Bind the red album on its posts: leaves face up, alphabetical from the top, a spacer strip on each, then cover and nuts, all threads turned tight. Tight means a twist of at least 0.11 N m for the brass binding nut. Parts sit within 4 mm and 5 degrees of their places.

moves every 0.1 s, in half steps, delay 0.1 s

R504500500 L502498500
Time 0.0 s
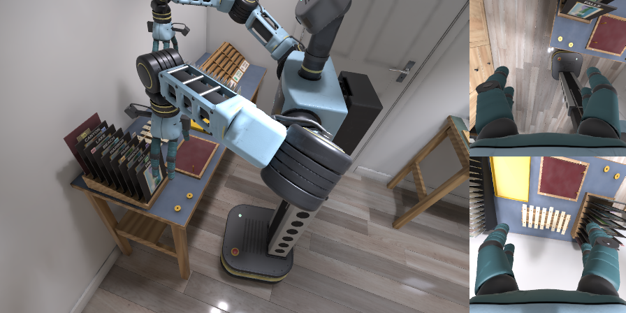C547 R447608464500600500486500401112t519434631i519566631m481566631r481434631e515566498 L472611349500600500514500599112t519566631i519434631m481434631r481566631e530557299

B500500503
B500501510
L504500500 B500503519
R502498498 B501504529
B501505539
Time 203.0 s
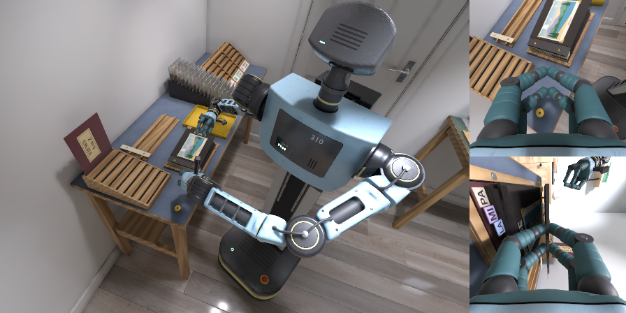C547 R479696462467511406496401490000t519493630i519506631m481506631r481493631e541653462 L476681384474566571596523514000t519506630i519493630m481494630r481507630e556633308

R502498498504500498500t500521488i500466473m500465471r500535473
R502498498510500497500t500515493i500472481m500471480r500528481
R502498498519500494500t500509496i500480488m500479487r500520488
R502500498527500492500t500506498i500486492m500484491r500515492
R500500496533500491500t500505498i500489494m500487493r500512493
R500500496535498489500t500504499i500492496m500490495r500510495
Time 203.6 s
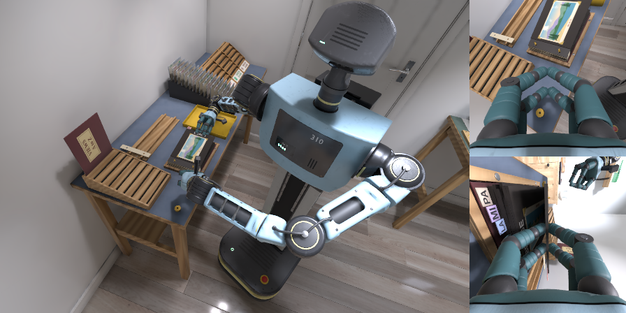C547 R479696461468521408493402480000t519492631i519506631m481507631r481492631e544651463 L476681384474566571596523514000t519506630i519493630m481494630r481507630e556633308

R500502496537498489500t500503499i500494497m500492496r500509496
R501504494537500487500i500495498m500494497r500508497
R501508494537500489500t500503499i500496498m500496498r500507497e529486494
R500512496535500489500i500497499m500497499r500507497e521498488
R500512496527500492500t500503499i500498499r500507497e513504487
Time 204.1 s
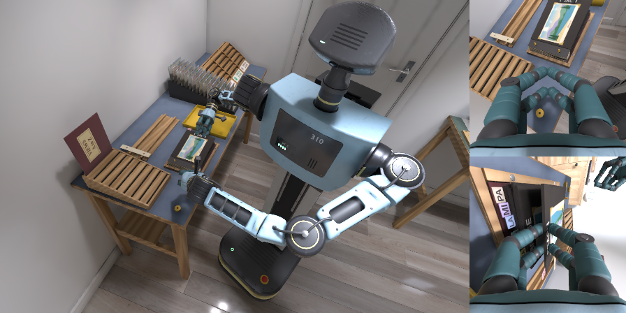C547 R479697461472548417485412455000t519490631i519507630m481506630r481490632e552646463 L476681384474566571596523514000t519506630i519493630m481494630r481507630e556633308

R500508496519500494500m500498499r500507497e509502493
R500504496r500507497
Ri500499500m500499500
R502502496502500500500r500507497
hold
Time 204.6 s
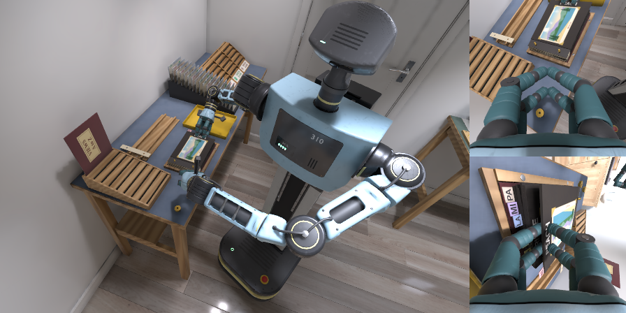C547 R479699461474559424481420444001t519489632i519507630m481507630r481489632e554646462 L476681384474566571596523514000t519506630i519493630m481494630r481507630e556633308

R500500496
hold
R502498500502500498500t500502499i500499500m500499500r500503499
R504496504506500499500t500501500i500501500m500500499r500501500e500502498
R507492517512498497500t500498500i500502500m500502500r500498500e500504496
R507486531520494496500t500496500i500504500m500504500r500496500e500498502
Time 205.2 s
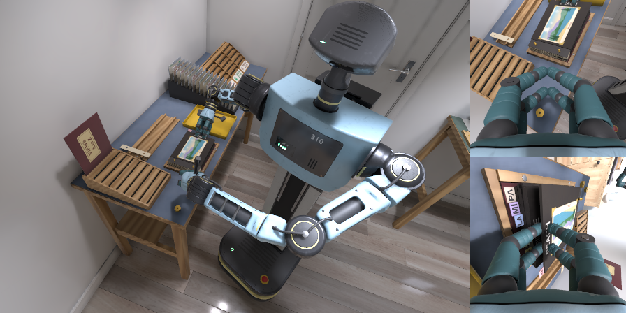C547 R479699462475562425481421441003t519488632i519508630m481507630r481488633e554646462 L476681384474566571596523514000t519506630i519493630m481494630r481507630e556633308

R504486545530484501500t500490499i500511500m500511500r500490499
R493486552536466507500t500490499i500512500m500512500r500489498
R481490553541446516500t500493499m500510501r500493499e455490532
R471492552542432522500t500498500e443492535
R457490536542422528500r500501500e441490535
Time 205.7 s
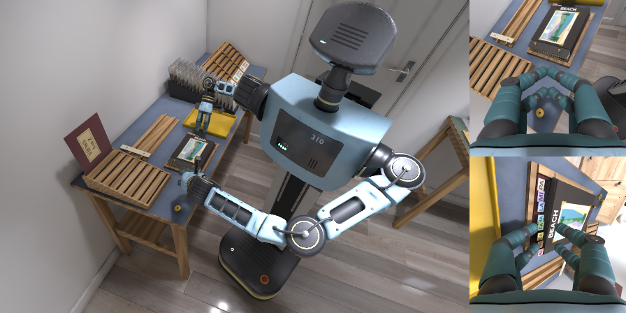C547 R478697473489579439505440421026t519478631i519520631m481520631r481478631e549643467 L476681384474566571596523514000t519506630i519493630m481494630r481507630e556633308

R442486517540416530500t500501500r500501500e441482537
R430480492537412531500i500500501e439482533
R418478471535410531500e434492522
R413476460533408531500e429504514
R410476454533408533500e427500512
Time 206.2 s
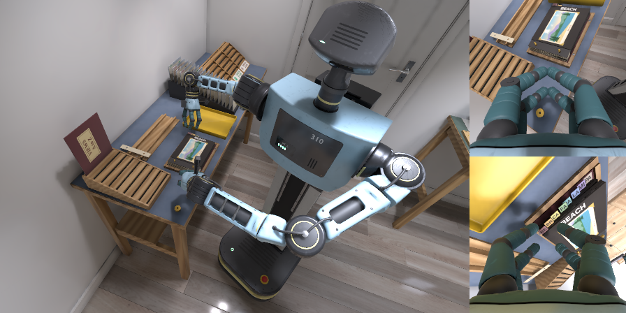C547 R464694473502591459561466428026t519479631i519521631m481520631r481479631e538641472 L476681384474566571596523514000t519506630i519493630m481494630r481507630e556633308

R408478452529408531500e425492513
R408482448526406528500
R406490446520404524500
R407498442514400521500
R407504438513400517500
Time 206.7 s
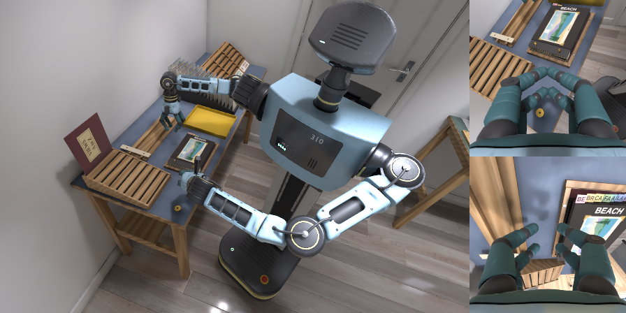C547 R444691463504598480598493484026t519479631i519521631m481521631r481479631e521639475 L476681384474566571596523514000t519506630i519493630m481494630r481507630e557633308

R407508438511398515500
R407508436511398513500
R407508438509398513500
R405508437509398515500
R407508438509398515500
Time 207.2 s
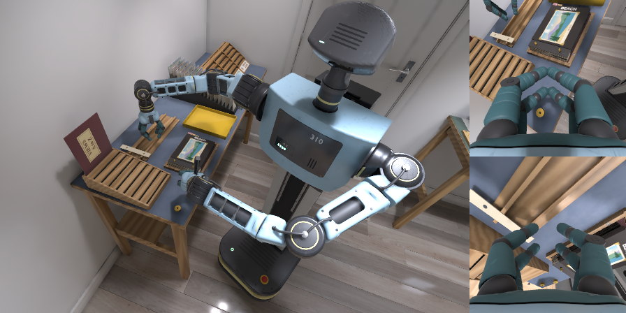C547 R423694450506599492582500557026t519479631i519521631m481521631r481479631e497632473 L476681384474566571596523514000t519506630i519493630m481494630r481507630e557633308

R415510440509406513500
R428514451507422513500
R449516467505444510500
R471514483503468506500
R488510495502486504500
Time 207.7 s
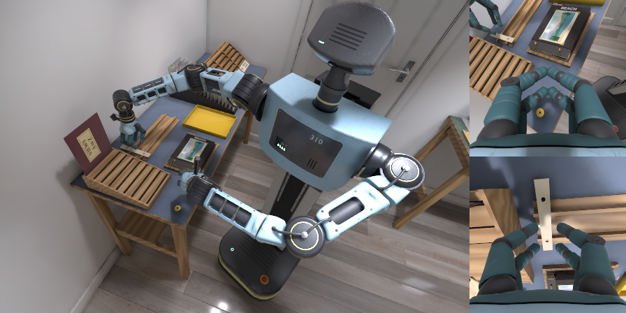C547 R407697439501600500535500594026t519479631i519521631m481521631r481479631e477622464 L476681384474566571596523514000t519506630i519493630m481494630r481507630e557633308

hold
R502502500
hold
hold
hold
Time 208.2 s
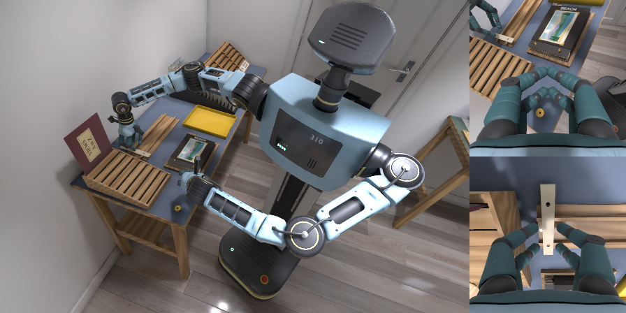C547 R405699439500600500532500595026t519479631i519521631m481521631r481479631e475621462 L476681384474566571596523514000t519506630i519493630m481494630r481507630e557633308

hold
hold
R506496501
R508496501
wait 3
R506502501
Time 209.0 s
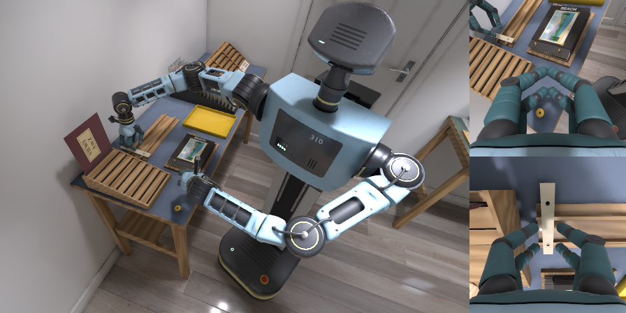C547 R406699439500600500532500595026t519479631i519521631m481521631r481479631e476621462 L476681384474566571596523514000t519506630i519493630m481494630r481507630e557633308

R510510499
R512522499
R516530499
R514532499
R512530499
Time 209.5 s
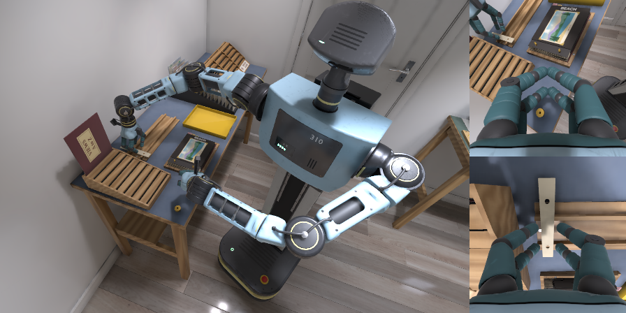C547 R407703438500600500532500595026t519479631i519521631m481521631r481479631e476622462 L476681384474566571596523514000t519506630i519493630m481494630r481507630e557633308

R506522499498500500500
R506514501
R504506500
hold
hold
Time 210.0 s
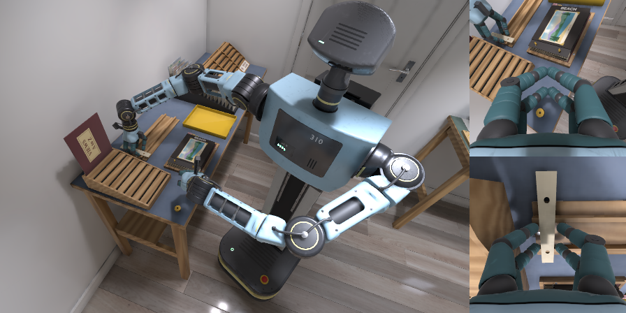C547 R408707438500600500532500595026t519479631i519521631m481521631r481479631e476623462 L476681384474566571596523514000t519506630i519493630m481494630r481507630e557633308

hold
Rt500505500i500494500m500495500r500505500
hold
Rt500505500i500494500m500495500r500505500
Rt500505500i500494500m500495500r500505500
Rt500501499i500497499m500499499r500501499
Rt500504498i500493497m500494498r500506498
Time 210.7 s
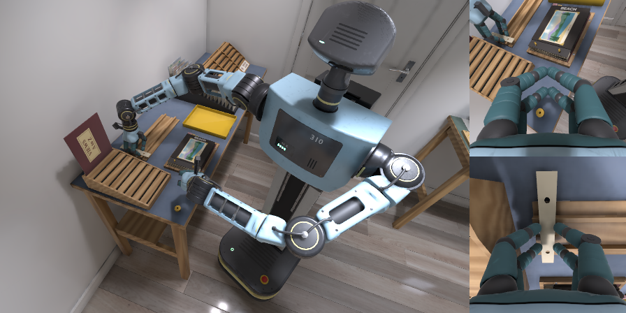C547 R408707438500600500532500595016t519484632i519516632m481516632r481483632e476623461 L476681384474566571596523514000t519506630i519493630m481494630r481507630e557633308

Rt500505498i500490496m500491497r500509497
Rm500492497r500508497
Rt500504499i500493498m500493498r500507498
R504492502t500504499i500493498m500494498r500507498
R506482503t500505498i500492497m500492497r500508497
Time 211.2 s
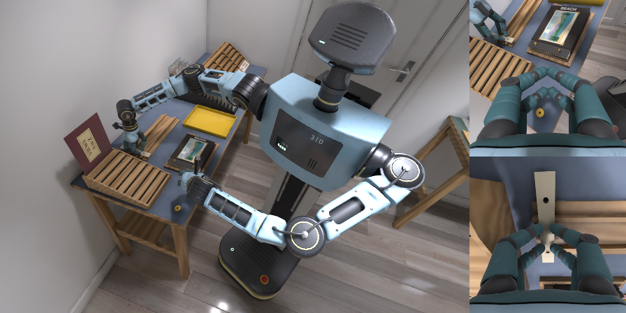C547 R408707438500600500532500595007t519487630i519510630m481511630r481488630e476623462 L476681384474566571596523514000t519506630i519493630m481494630r481507630e557633308

R514464503t500506498i500491496m500491496r500510496
R528452500
R563450493
R595454488e584542550
R630464483e610564548
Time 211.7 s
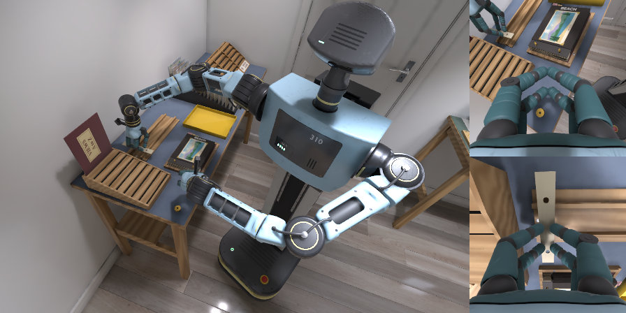C547 R414700437500600499532501595007t519487630i519510630m481511630r481488630e481623466 L476681384474566571596522514000t519506630i519493630m481494630r481507630e557633308

R650470479e629576537
R663474476e636576524
R667476473e635556516
R665478470e634548504
R655482468e625532497
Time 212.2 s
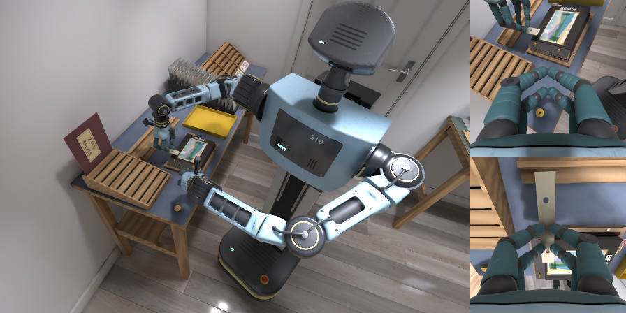C547 R449693432499600500532501595007t519487630i519510630m481511630r481488630e514639475 L476681384474566571596522514000t519506630i519493630m481494630r481507630e557633308

R628490463e595520494
R598498462e563506495
R559510467e530504497
R532518475
R513520485
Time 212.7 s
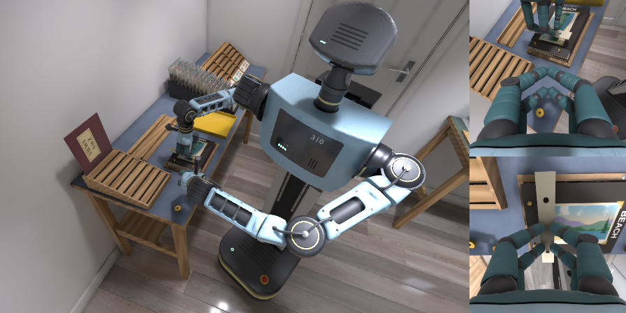C547 R468693426499600500532500595007t519487630i519510630m481511630r481488630e528641474 L476681384474566571596523514000t519506630i519493630m481494630r481507630e556633308

R507514493
R504508498
R504502500
hold
hold
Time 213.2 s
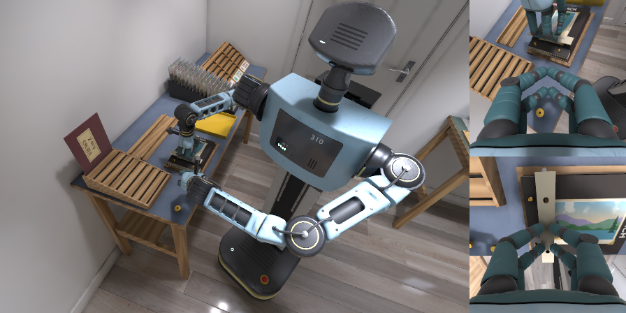C547 R469696425500600500532500595007t519487630i519510630m481511630r481488630e528642474 L476681384474566571596523514000t519506630i519493630m481494630r481507630e556633308

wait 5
R500500500
hold
hold
hold
R499502486
R496504474502502500500
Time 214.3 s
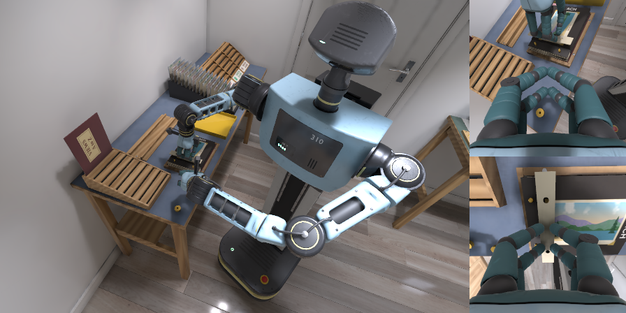C547 R469696424500600500532500595007t519487630i519510630m481511630r481488630e528642473 L476681384474566571596523514000t519506630i519493630m481494630r481507630e556633308

R493504467
R494504471
R498506482
R501510490
R502514496
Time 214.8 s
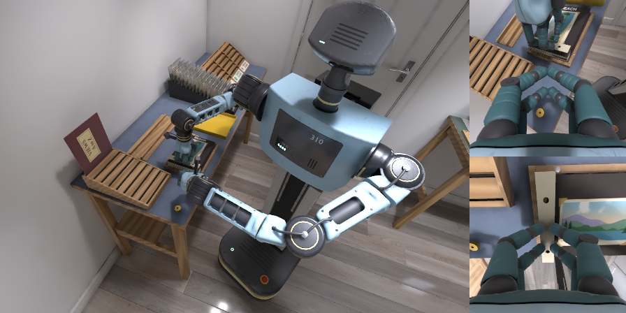C547 R467697419500600501533499594007t519487630i519510630m481511630r481488630e522644472 L476681384474566571596523514000t519506630i519493630m481494630r481507630e556633308

R502516498
R502516500
R502514500
hold
hold
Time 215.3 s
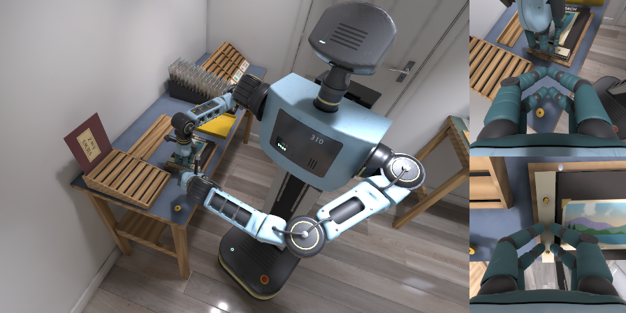C547 R467701419500600500533500594007t519487630i519510630m481511630r481488630e522644472 L476681384474566571596523514000t519506630i519493630m481494630r481507630e556633308

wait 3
Rt500505498i500492496m500492496r500508496
Rt500502500i500497499m500497499r500504499
R502494500t500498501i500503501m500503501r500498501
R502488500t500497501i500506501m500505501r500496501
R498470502500504502500t500496501m500506501r500495501
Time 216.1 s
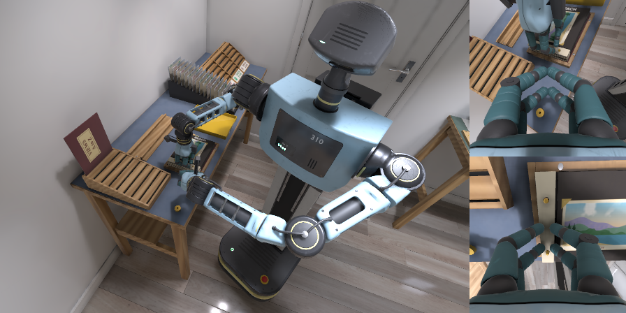C547 R467701419500600500533500594008t519487631i519511630m481512630r481488630e522644472 L476681384474566571596523514000t519506630i519493630m481494630r481507630e556633308

R490450505500508502500m500504501r500497501
R465426507500518504500t500499500
R437408511498532504500
R408394514497546506500e416490495
R388384516495556508500e393460505
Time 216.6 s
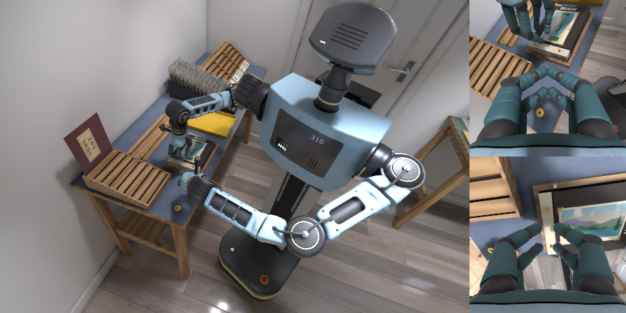C547 R460687420498600500545501589016t519484631i519516631m481516631r481484631e518645471 L476681384474566571596523514000t519506630i519493630m481494630r481507630e556633308

R376378517495562510500e383434508
R370374515495564512500e384440492
R371376511495566512500e388448476
R371382507495566512500
R372394497495570512500
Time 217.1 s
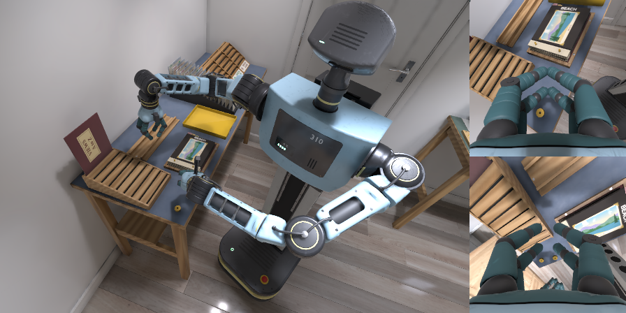C547 R432662423492600498580508560016t519484631i519516631m481516631r481484631e495635470 L476681384474566571596523514000t519506630i519493630m481494630r481507630e556633308

R369412482495574514500
R368428466495578514500
R367440456497580516500
R368448450497580516500
R372452453497578516500
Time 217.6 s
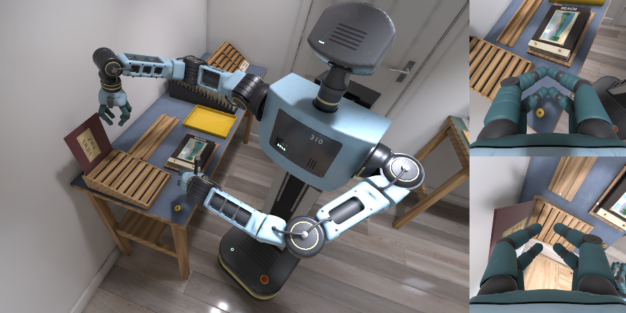C547 R403646418484599502598515509016t519484631i519516631m481516631r481484631e473616461 L476681384474566571596523514000t519506630i519493630m481494630r481507630e557633308

R385464458495566516500
R405478464495548514500e458412402
R432494470497530510500e469454417
R460504480e481480444
R481508490
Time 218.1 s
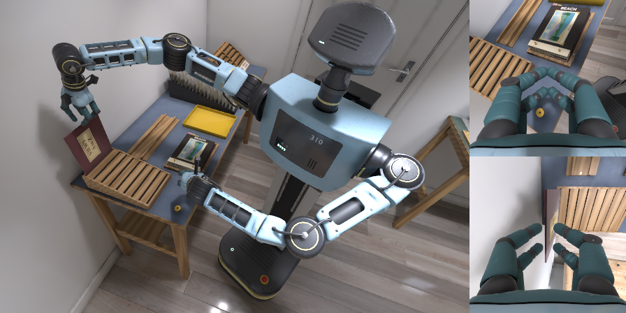C547 R382640409480598507593522470016t519484631i519516631m481516631r481484631e462590443 L476681384474566571596523514000t519506630i519493630m481494630r481507630e557633308

hold
hold
hold
hold
hold
hold
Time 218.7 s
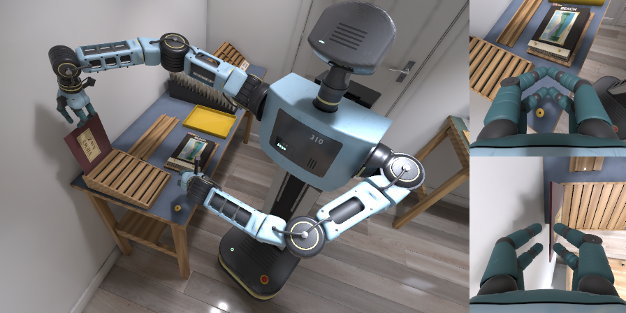C547 R380641408478597507592523469016t519484631i519516631m481516631r481484631e461589439 L476681384474566571596523514000t519506630i519493630m481494630r481507630e557633308

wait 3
R506498503
hold
hold
R506496501
hold
hold
R504498500
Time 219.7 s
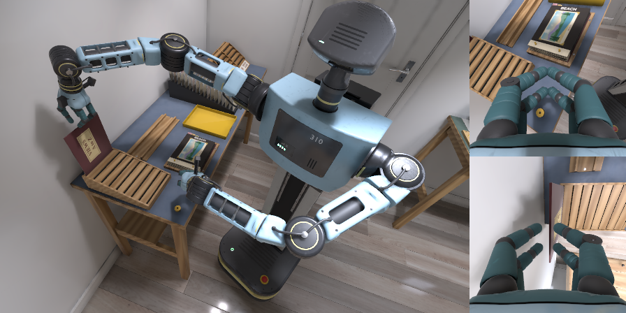C547 R380641409478597507592523469016t519484631i519516631m481516631r481484631e461589440 L476681384474566571596523514000t519506630i519493630m481494630r481507630e557633308

R504502500t500502499i500497499m500497499r500504498
R504512498t500507497i500489496m500489496r500512495
R504522498t500503499i500496499m500495498r500505498
R506530499t500507498i500489496m500488496r500512496
R506532499t500496502i500504502m500504502r500495502
R506528499500500502500t500502500i500496499m500496499r500503499
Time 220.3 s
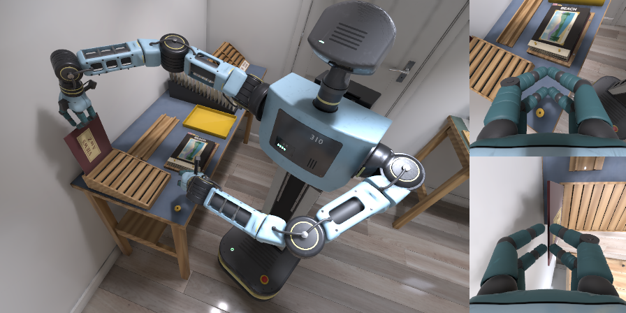C547 R380645408478597507592523469005t519489629i519510629m481509629r481492628e461590440 L476681384474566571596523514000t519506630i519493630m481494630r481507630e557633308

R506520501t500496502i500507503m500507503r500492503
Ri500506502m500506502r500493503
Ri500507503m500507503r500493503
Ri500503501m500503501r500497501
hold
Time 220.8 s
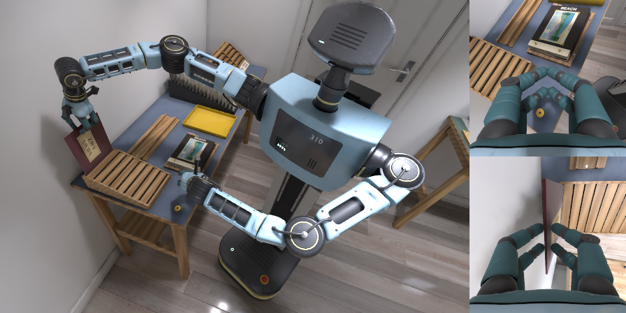C547 R380649408478597507592523469011t519487631i519514631m481514631r481486631e461591440 L476681384474566571596522514000t519506630i519493630m481494630r481507630e557633308

Ri500499500r500501500
Rm500499500r500501500
Rt500505500i500494500m500494500r500506500
hold
Rt500505500i500494500m500494500r500506500
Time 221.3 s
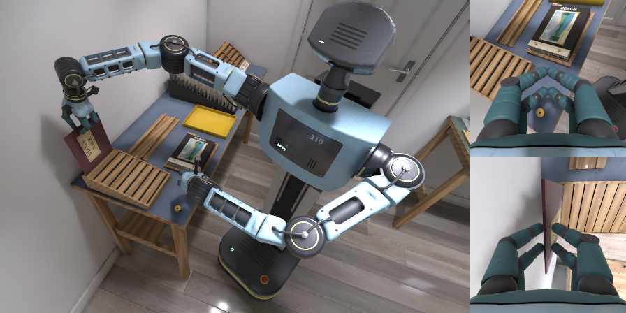C547 R380649408478597507592523469008t519488631i519513631m481512631r481487631e461591440 L476681384474566571596523514000t519506630i519493630m481494630r481507630e557633308

Rt500505500i500494500m500494500r500506500
R504496500t500501500i500494500m500497500r500506500
R504488500500500498500t500511494i500483491m500483491r500517491
R504478502498500496500t500522486i500468477m500467477r500532477
R505456508495500492500t500529479i500458463m500458463r500541463
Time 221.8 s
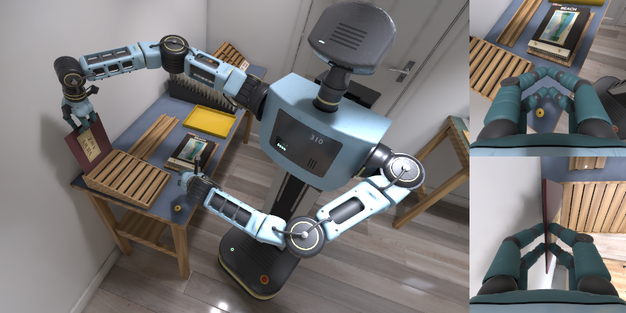C547 R380648408479597507592523469000t519492631i519508632m481508631r481492632e461591440 L476681384474566571596523514000t519506630i519493630m481494630r481507630e557633308

R514438521491500489500i500460465m500460465r500540465
R537436559483500488500t500527481i500461466m500461466
R562448598473498492500
R587470632464496495500t500525483r500538467
R603488652458496498500e571684605
